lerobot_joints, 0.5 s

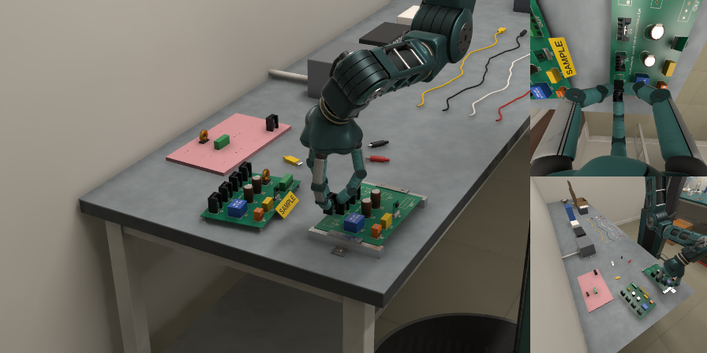R joints -70 15 84 -40 -110 -80, 265 320 73, 1 1 -100, -76 65 0, 19, tips 0 -16 153, 14 8 153, -18 10 153. Torso joints 780. Base. Camera -13 1522 763, 27 -84 -47, -96 -29 -4
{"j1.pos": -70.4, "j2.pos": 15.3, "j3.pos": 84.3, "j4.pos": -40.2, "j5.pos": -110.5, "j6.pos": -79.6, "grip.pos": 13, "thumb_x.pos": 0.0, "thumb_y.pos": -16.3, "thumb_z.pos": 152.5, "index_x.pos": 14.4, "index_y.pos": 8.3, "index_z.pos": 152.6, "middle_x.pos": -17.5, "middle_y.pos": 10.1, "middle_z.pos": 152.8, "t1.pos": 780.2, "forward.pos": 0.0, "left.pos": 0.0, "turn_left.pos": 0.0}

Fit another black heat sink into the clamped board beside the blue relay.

{"j1.pos": -70.5, "j2.pos": 15.2, "j3.pos": 81.6, "j4.pos": -39.4, "j5.pos": -108.2, "j6.pos": -78.5, "grip.pos": 3, "thumb_x.pos": 0.0, "thumb_y.pos": -12.3, "thumb_z.pos": 150.8, "index_x.pos": 8.0, "index_y.pos": 4.6, "index_z.pos": 149.4, "middle_x.pos": -16.7, "middle_y.pos": 9.2, "middle_z.pos": 152.5, "t1.pos": 780.3, "forward.pos": 0.0, "left.pos": 0.0, "turn_left.pos": 0.0}
